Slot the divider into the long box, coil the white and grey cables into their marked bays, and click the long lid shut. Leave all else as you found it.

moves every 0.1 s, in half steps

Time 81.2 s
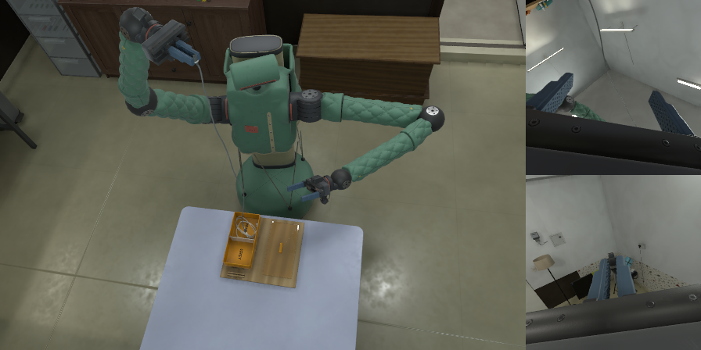C559 R437678439576500435435500424011e350789513 L486876450412475460547445431110e638888544

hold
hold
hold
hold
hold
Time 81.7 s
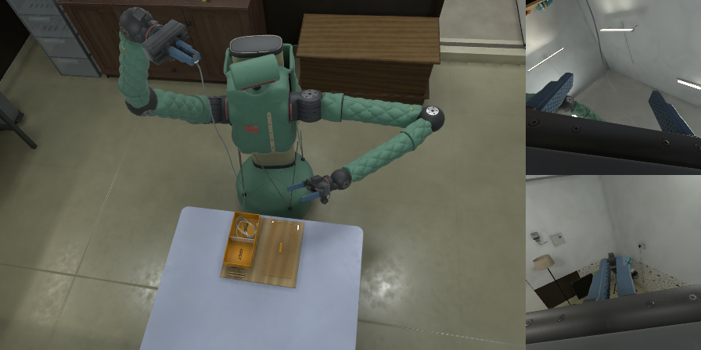C559 R437678439576500435435500424011e350789513 L486876450412475460547445431110e638888544

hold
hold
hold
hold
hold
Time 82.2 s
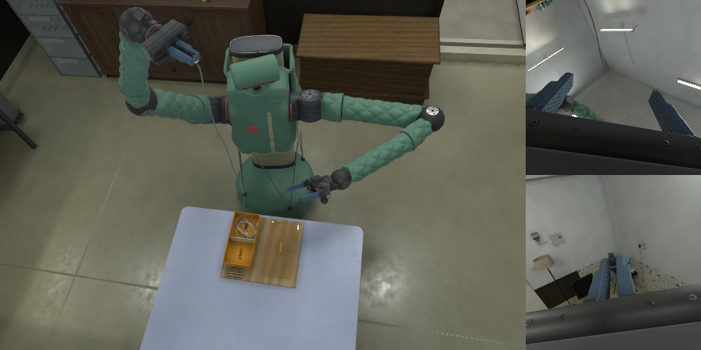C559 R437678439576500435435500424011e350789513 L486876450412475460547445431110e638888544

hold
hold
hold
L496498501
L488500499500500498500
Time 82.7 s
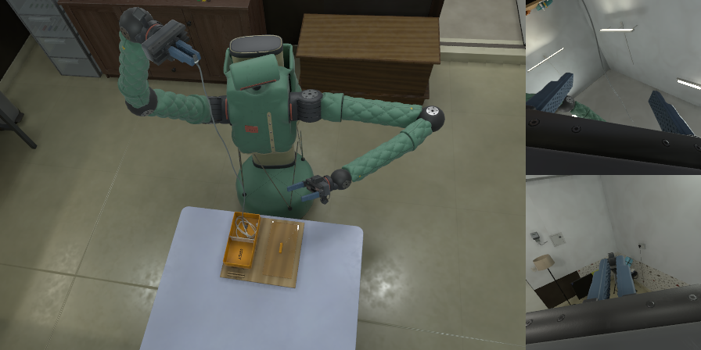C559 R437678439576500435435500424011e350789513 L486876450412475460547445431110e638888544

L479502495503502497500e490482473
L465508492503504495500
L451512489504506493500
L442518484504506491500e474470434
L438520483505506489500e469460431
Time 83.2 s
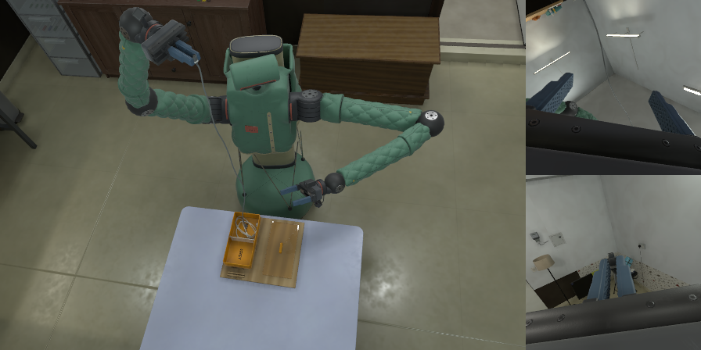C559 R437678439576500435435500424011e350789513 L477879447409481463541445427110e634883533

L431524486505508487500e462458425
L429526487506508485500e458458424
L433526488506506485500e453460427
L436526491505506487500e456458434
L444524495505506489500e460462443
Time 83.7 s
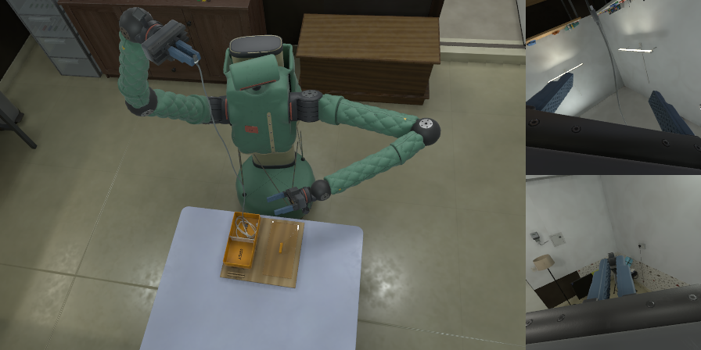C559 R437678439576500435435500424011e351789514 L460886443405494469529444422110e624872515

L455518498502504490500e463468454
L467512499502502492500e475474467
L479506501e481484477
L491502502500500498500e491494488
Le494498492
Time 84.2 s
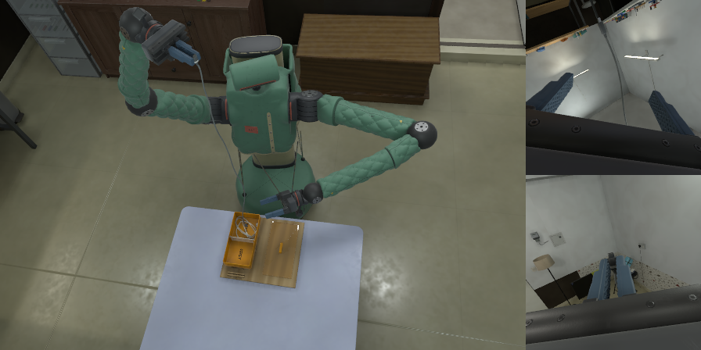C559 R437678439576500435435500424011e351789514 L453890442404500471525444421110e619867509

hold
hold
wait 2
L495498503
L495500503
hold
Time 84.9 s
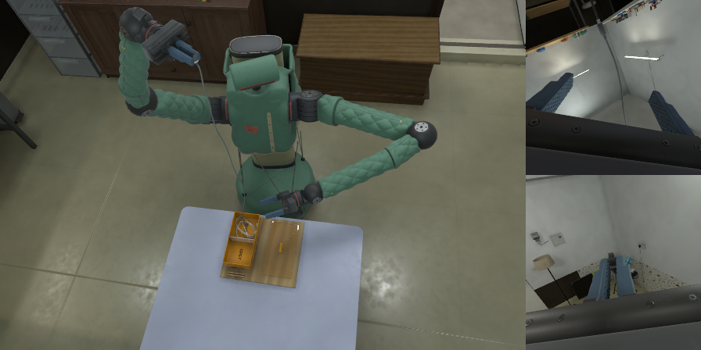C559 R437678439576500435435500424011e351789514 L453890441404500471524444421110e618867509

L495498503
hold
hold
L482496496500502502500
L466492486497504503500
L448492476497506505500
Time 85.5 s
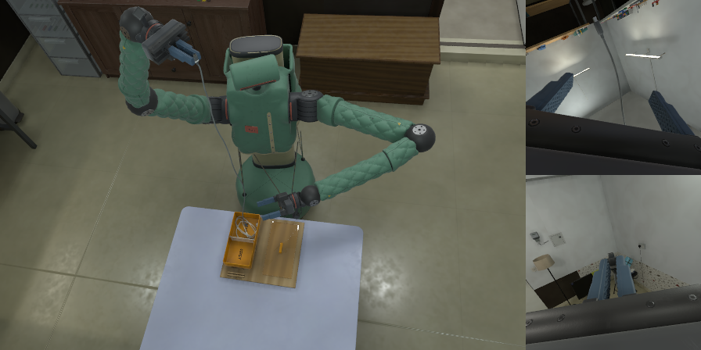C559 R437678439576500435435500424011e351789514 L449889439404498473524444421110e616866505

L437490471498508508500
L430492475498508510500
L432490482498508510495e440500433
L429494487498506508500e437500434
L426492491499506506470e437502436
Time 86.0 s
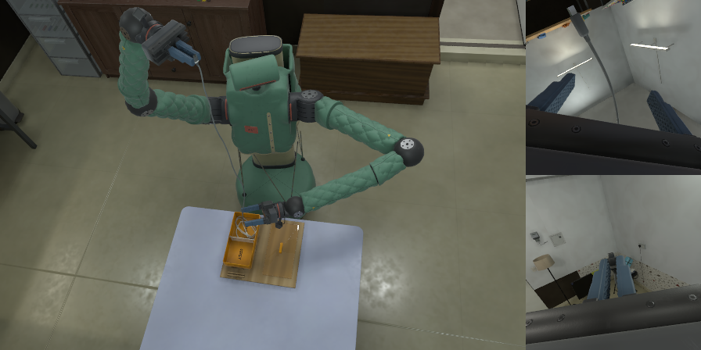C559 R437678439576500435435500424011e351788514 L431888433403490480522444420095e602865489

L438496494e446506448
L456498496500500502460e463504465
L478498499500498500460e478504480
L491496502500500500460
L499496504498500500465
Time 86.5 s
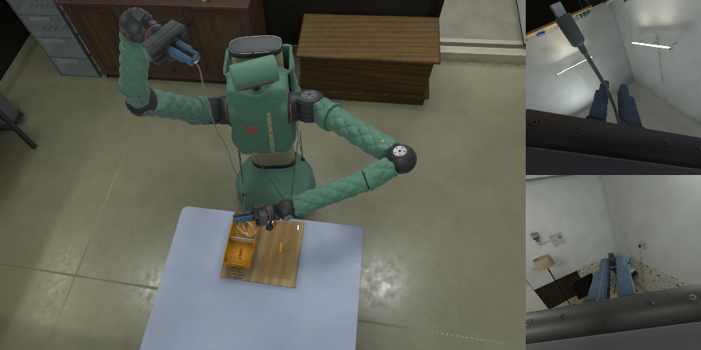C559 R437678439576500435435500424011e351788514 L423888432402489481522445420005e594866481

hold
hold
hold
hold
hold
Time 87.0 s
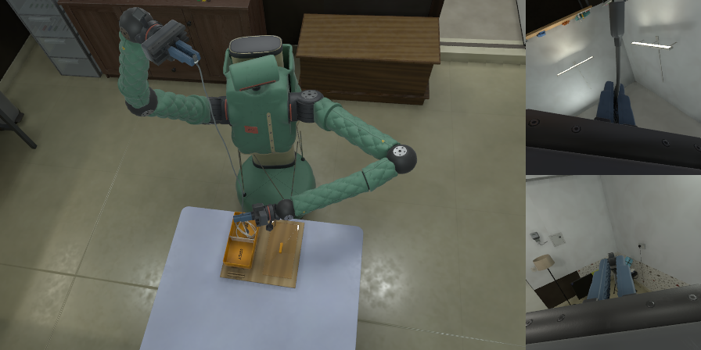C559 R437678439576500435435500424011e351788514 L423888432403489481522444420003e594866481

L497500503
L497504503
L497508503
L497510503
L497510503
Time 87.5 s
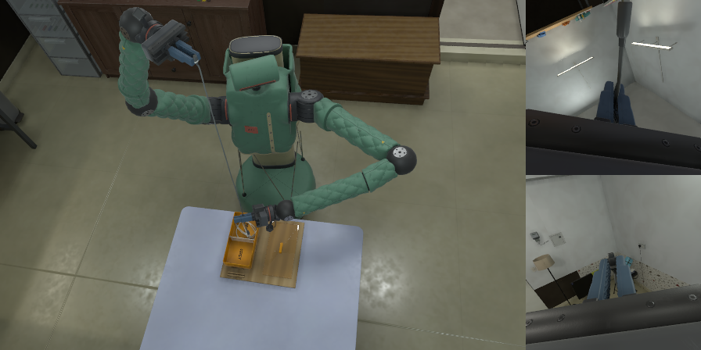C559 R437678439576500435435500424011e351788514 L423890432403489481522444420003e594867481

L497508503
hold
hold
hold
hold
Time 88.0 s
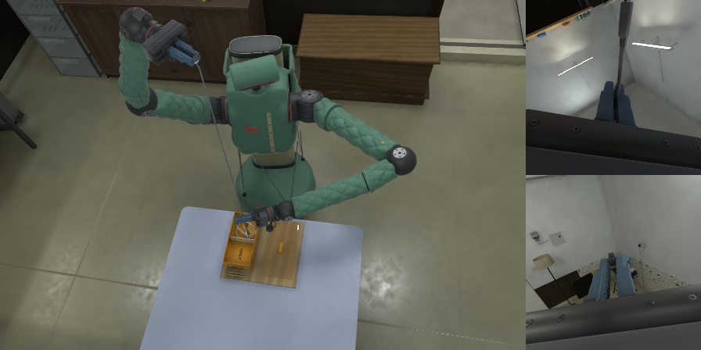C559 R437678439576501435435500424011e351788514 L423891432402489481522444420003e594868481

hold
hold
hold
R497498503498502500500 L497502505485500494500
R497500503498504500500 L496504507467502490500e491486496
R495504503499506498500 L493506511442504482500e487476495
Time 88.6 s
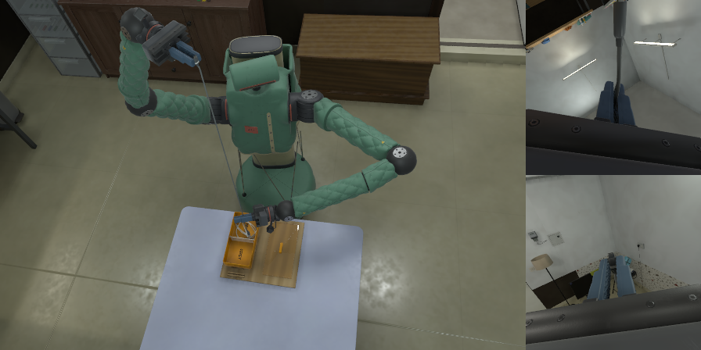C559 R437679439575501434434499425011e350789514 L423891432402490482520435426003e593867481

R493508504500506498500 L491508514421506477500e483474494
R492512506500506500500 L490510518409506477500e485478494
R494514507500504500500 L490510518403506477500
R494514509498506500500 L489508520399506483500
R492514508498506500500 L489508520398506486500
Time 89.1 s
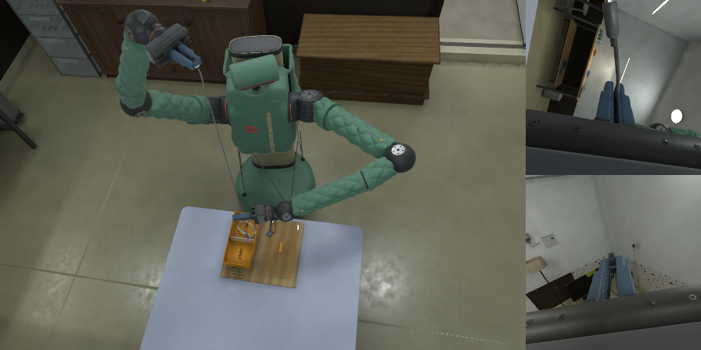C559 R436682440572500430430500428011e344790515 L421893436400499491502400495003e592864480

R491516510500506500500 L492506519394506489500
R494518509500504498500 L492502517393506493500
R493518511500504498500e478512499 L492502517388506494500
R494516509500504500500 L492502517388504496500
R494514509500506500500 L492498515388504496500
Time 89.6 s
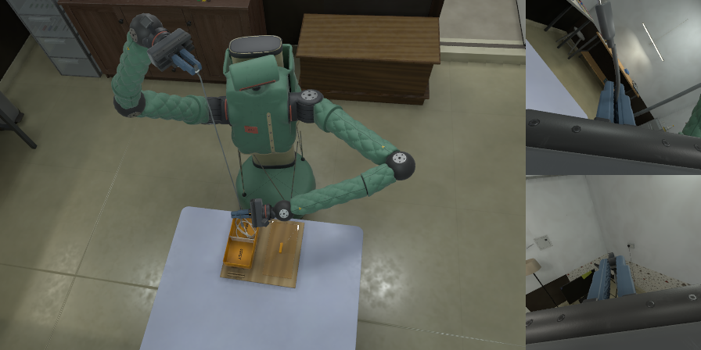C559 R435688441568500427427500432011e337792517 L419895440400500497497440580003e593876479

R494512509498506500500 L492498515390502497500
R491510510498506500500 L492496517394502498500
R491508510500506500500 L492496517398502499500
R489508510500506500500 L490496516398502499500
R488508507 L490496516400500499500
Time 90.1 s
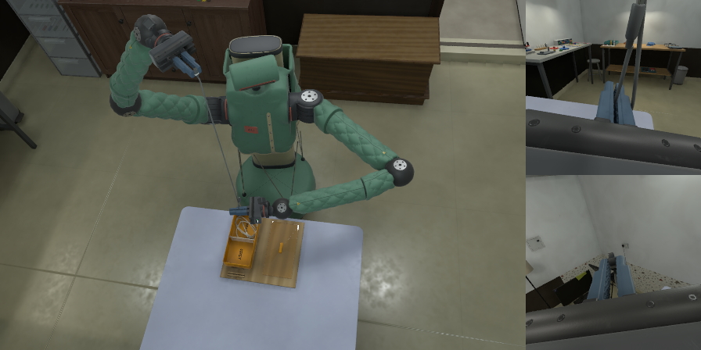C559 R433692443564500423423500436011e333793519 L418894443400500499499530595003e594886477

R486508505498504500500 L492496515402500498500
R487508503499506498500 L493494513406500498500
R486506505500506498500 L493494513410500499500
R489504504500506500500 L493496511422500500500
R491500502498506500500 L496496507442500501500
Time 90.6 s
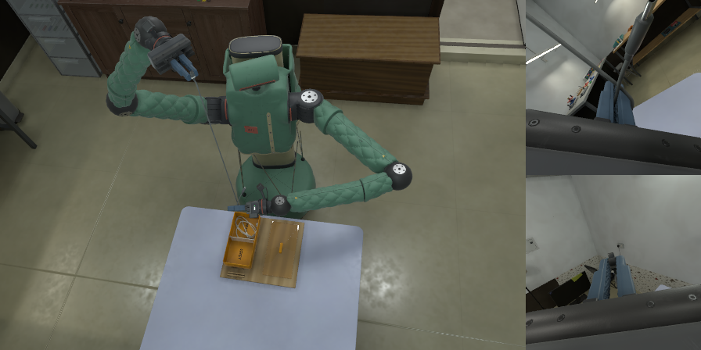C559 R430695443561500420420500439011e329794520 L416893446400500499500589545003e593892476

R493498503498506500500 L499498506459500501500
L499500506478500499500
R499496504 L499500504
hold
hold
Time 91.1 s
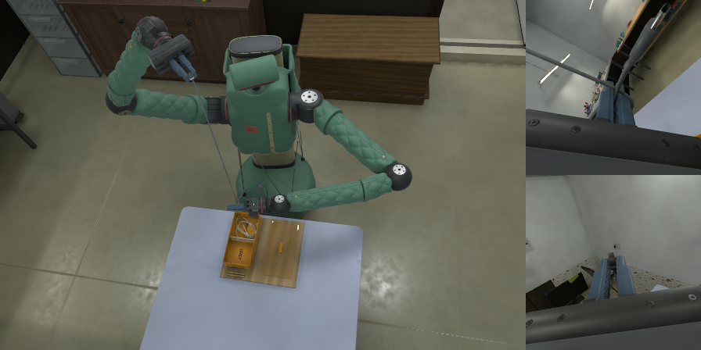C559 R429695443558500419419500442011e328794521 L416892447400500499500596528003e593893476

hold
hold
R499496504
R499498504 L499500504500500502510
R499498504498502500500 L497496503500500502507
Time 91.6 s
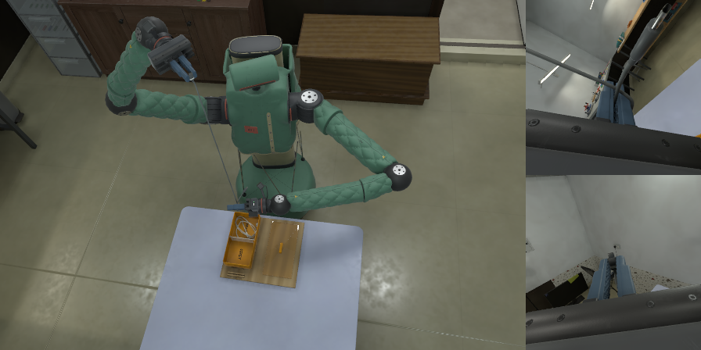C559 R429695443558500419419500442011e328794521 L416892447400500499499596528004e593893476

R497498503 L497492503500500500519
R497494505 L497486503498500500500
R494492507500502498500 L497484505496500499530
R494492507 L495480505494500501500
R494490507 L495478505494500501527
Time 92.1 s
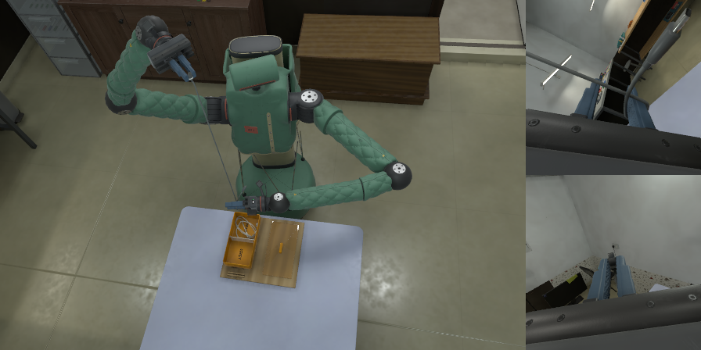C559 R428695443557501418418500443011e328794522 L415888447400500499500597526047e593890476

R494490507 L495478505492500500500
R492488506 L495480505490500500518
R492490506498502500500e500500498 L495480505487500501500
R494488507 L495482505485502501513
R496490507 L495482505484502500500
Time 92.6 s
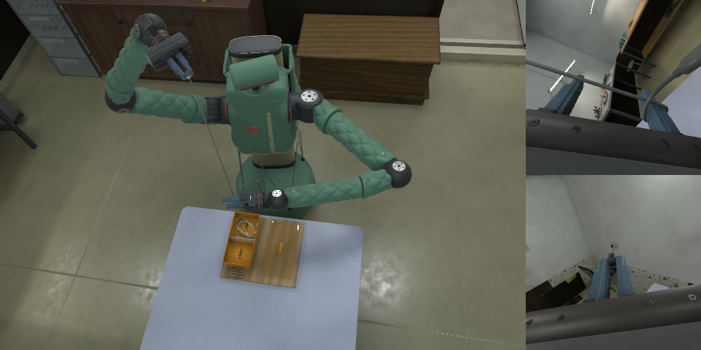C559 R427694444556501417417500444011e328793523 L414882448400500499500599517082e592886475

R497492505497502497500 L495486505482500500507
R495496503 L495490505479500501500
R496496501 L497492503473500500500
R497500493 L499496504461500499500
R500506484 L499498504449500500500
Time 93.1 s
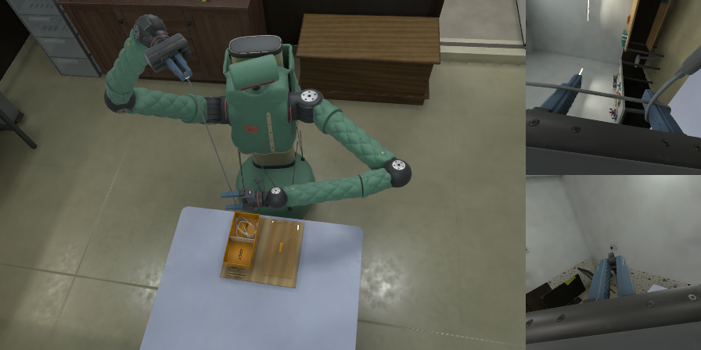C559 R426695443556500417417500444011e327793523 L413880448400500499501600491088e591884475

R499514477500502500500 L500500502436500501500
R500518473 L498500501430500500500
R500522473 L500500502430500500500
R497524477e490518481 L499500504436500499500
R498520483498502500500 L499500504449500500500
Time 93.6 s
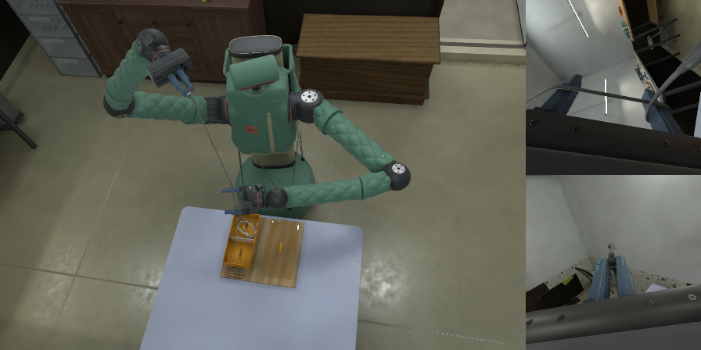C559 R426701435555501416416500445011e325796520 L414880448400500499501579438087e591889475

R497510493 L497498503465500500500
R500504498 L499500504482500500500
hold
hold
hold
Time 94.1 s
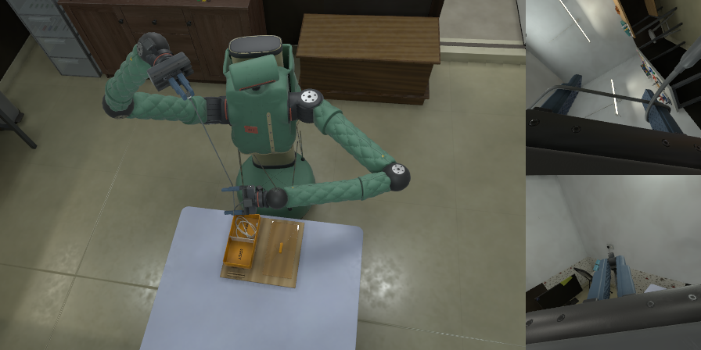C559 R426703434554500416416500446011e324797520 L414880448400500499501571430087e591890474

hold
hold
R503494503
hold
hold
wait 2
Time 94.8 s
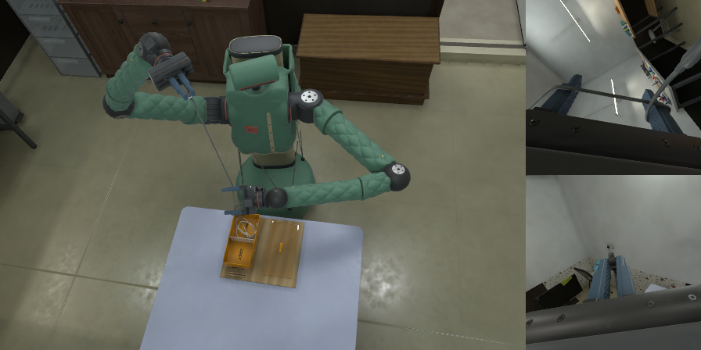C559 R427703434554501416416500446011e325797520 L414880448400500499501572430087e591890474

R499500494 L497498503488500499500
R500508484500504500500 L497498503475500500500
R501522469504506501500 L499498504457500500500
R504534458507508504500 L499496506440500500500
R503546443509510506500e514508475 L498494508424502501500
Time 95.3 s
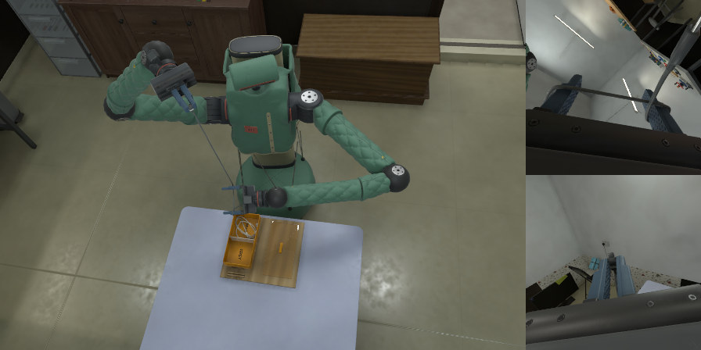C559 R427709426550505414414500449011e326798517 L413879449400500499501544410087e591892474

R503556435511512507500e516508475 L498494508414502500500
R500566430513514507500e517510471 L500492508402500500500e491550494
R500572428515514508500e520512466 L500490510393500500500e489552493
R500570428515514508500e525512465 L498488510391500501500e486564491
R501570426515514508500e530512462 L498488510391500501500e480574489
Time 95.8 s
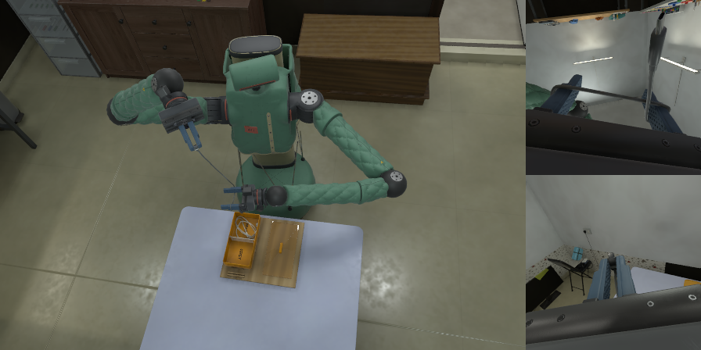C559 R428727406539519410408500460011e329799512 L413877450400500500500457410087e589901473

R501564424517514506500e536510459 L497488512393500500500e478576491
R499554424517514506500e545508457 L497488512397500501500e478572491
R500550422515512506500e552508455 L497486512401500501500e477564493
R500550420515510506500e555514451 L498486510407500501500e479554493
R506568413517510506500e558520444 L497486512403498500500
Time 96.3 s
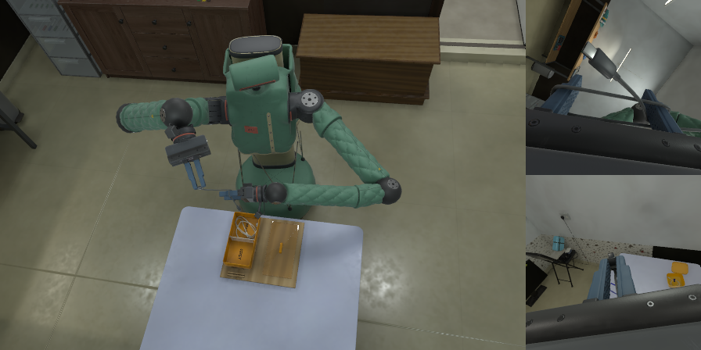C559 R428743385528535411405500470011e339800504 L413874452400500500500403476087e585913471

R511592408519510507500e560528438 L496488509400494499500
R519618410521510505500e552536436 L496488509400492497500
R523632419521510505500e546542437 L496486509400492497500
R525640436521510505500e536544441 L498486510400492495500
R531650448523508505500e534548442 L498488510399490493500
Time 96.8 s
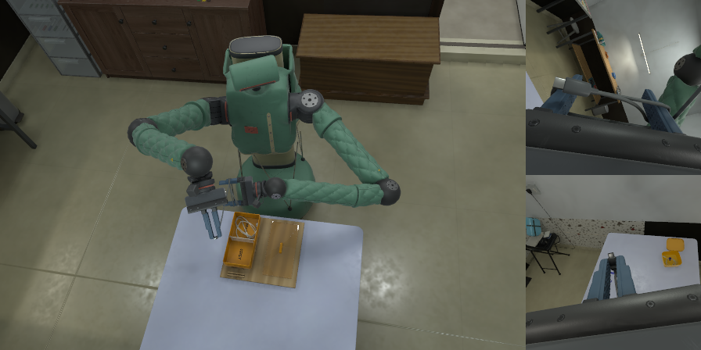C559 R434777363518554418402500479011e349808491 L413872453400500493496422562087e584914471

R534650459523508505500e532548444 L496488507399488491500
R536648469521508505500e531550446 L496490507404488490500
R538638480522508503500e532548450 L496490507411488487500
R536628486520508503500e536546453 L496490507417488487500
R531604489518506502500e536540459 L497492505429490487500
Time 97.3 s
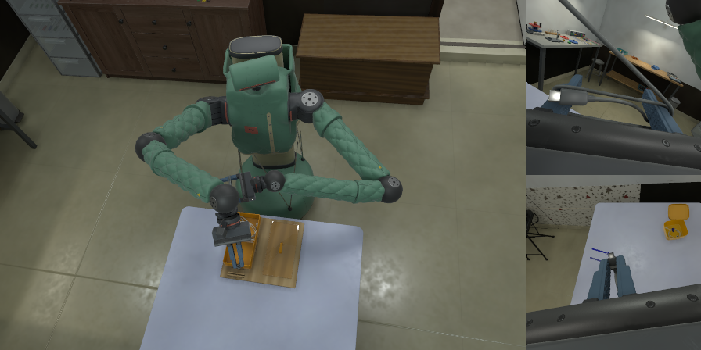C559 R444815356510570429401500486011e354818481 L413869454402500482482493598086e585908471

R525582491514504501500e535536463 L497494505443492489500
R517556496510504500500e530530470 L497494505459494492500
R511534498506502501500e524524477 L497496505475496494500
R504512501 L497498505486498497500
R500498502
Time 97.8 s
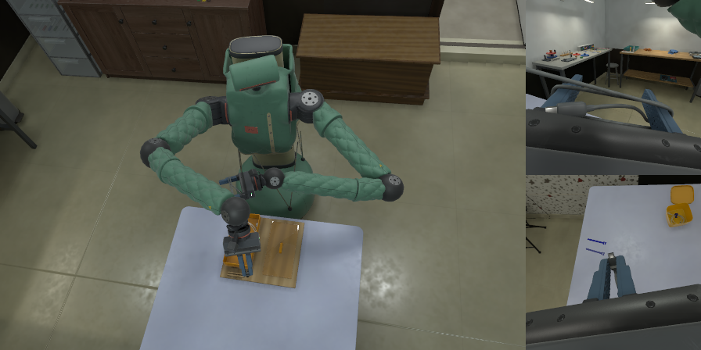C559 R448827354508575435401499488011e358822477 L413869454402500479479521595086e586904471

hold
hold
R494508507502502499500 L497498503504500501500
R488524516508502500500
R481548528516504500500 L497498503508500502500
